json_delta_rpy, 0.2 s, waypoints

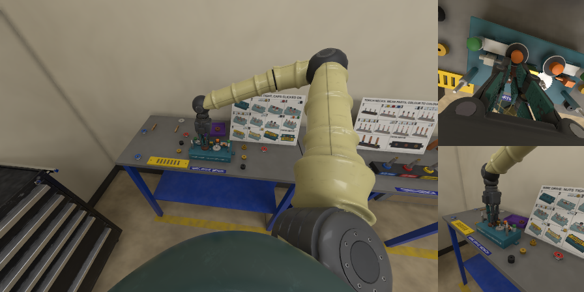R 692 -352 92, -1 0 -100, -67 -74 1, 12. Base. Head -35 45. Camera 117 -48 703, 58 -40 -71, -57 -82 0

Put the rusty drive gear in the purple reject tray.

{"arm": {"position": {"x": 0.5, "y": -0.8, "z": 0.3}, "rotation": {"roll": 0.0, "pitch": -0.1, "yaw": 0.0}}}
